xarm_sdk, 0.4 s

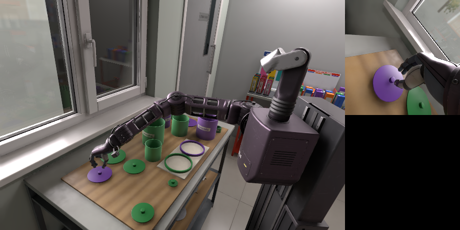R 681 -104 65, 8 -1 -100, 99 -8 8, 22, tips 12 22 105, 20 57 106, 6 57 105, -9 34 55, -18 33 50. Base. Camera 399 581 667, -2 -90 -43, -100 -2 9
arm.set_servo_cartesian([680.6, -103.6, 64.6, 175.4, 0.3, 85.3])
arm.set_gripper_position(233)
arm.move_thumb(12.4, 22.0, 104.7)
arm.move_index(19.7, 56.9, 105.7)
arm.move_middle(5.6, 56.6, 105.4)
arm.move_ring(-8.7, 34.0, 55.1)
arm.move_little(-18.3, 32.7, 49.7)
base.move(0.0, 0.0, 0.0)

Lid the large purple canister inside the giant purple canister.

arm.set_servo_cartesian([680.5, -102.9, 35.0, 175.3, 0.3, 85.3])
arm.set_gripper_position(214)
arm.move_thumb(12.3, 25.1, 104.7)
arm.move_index(19.6, 53.9, 105.7)
arm.move_middle(5.6, 54.1, 105.4)
arm.move_ring(-8.8, 34.1, 54.7)
arm.move_little(-18.0, 32.7, 49.8)
